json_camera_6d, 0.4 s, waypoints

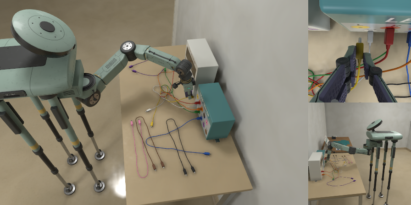R 219 -42 1406, 24 59 77, 16 76 -63, 12. Base. Camera 1175, 0 -64 -77
{"arm": {"position": [0.219, -0.042, 1.406], "rotation": [0.959, -0.271, -0.086, 0.158, 0.758, -0.632], "gripper": 0.012}, "base": [0.000, 0.000, 0.000]}

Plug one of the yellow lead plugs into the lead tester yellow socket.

{"arm": {"position": [0.224, -0.042, 1.406], "rotation": [0.959, -0.270, -0.091, 0.153, 0.758, -0.634], "gripper": 0.000}, "base": [0.000, 0.000, 0.000]}
